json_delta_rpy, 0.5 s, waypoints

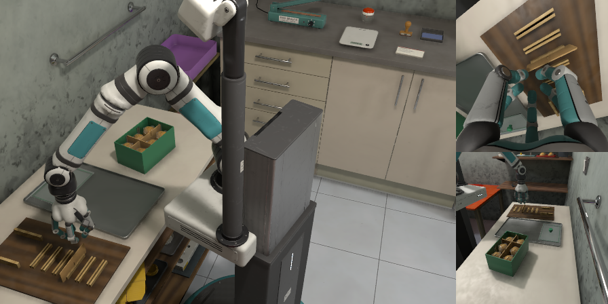R 405 355 118, 0 -1 -100, 92 39 0, 32, tips 0 -24 147, 23 -8 146, 14 19 146, -14 20 147, -23 -7 146. Base. Camera -548 920 1223, 45 -65 -62, -82 -57 0

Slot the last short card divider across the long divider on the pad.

{"arm": {"position": {"x": -18.1, "y": 46.4, "z": -40.8}, "rotation": {"roll": 0.5, "pitch": 0.3, "yaw": -8.3}, "thumb": {"thumb_x": 0.0, "thumb_y": 0.1, "thumb_z": 0.0}, "index": {"index_x": 0.1, "index_y": -0.1, "index_z": 0.0}, "middle": {"middle_x": 0.1, "middle_y": 0.3, "middle_z": 0.1}, "ring": {"ring_x": 0.3, "ring_y": -0.2, "ring_z": -0.1}, "little": {"little_x": -0.1, "little_y": 0.0, "little_z": 0.0}}, "base": {"forward": -0.1, "left": -0.1, "turn_left": 0.0}}
